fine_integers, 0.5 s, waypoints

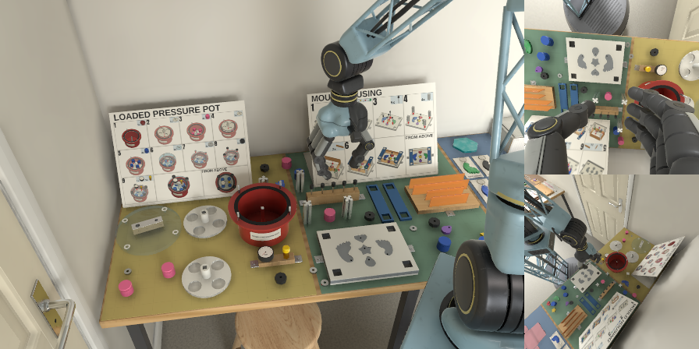R 467 -292 283, -1 0 -100, 77 64 0, 53, tips 0 -40 175, 30 36 178, 0 37 178, -30 35 178. Camera 137 536 974, 43 -64 -64, -85 -53 -4
46673,-29168,28292,-13289,-28362,5,5316,0,-3996,17543,3034,3550,17801,0,3650,17767,-3034,3549,17801

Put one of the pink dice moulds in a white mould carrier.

46655,-29163,28274,-13286,-28366,5,4429,0,-3490,17567,3034,-740,16004,0,3237,17772,-3034,-741,16004
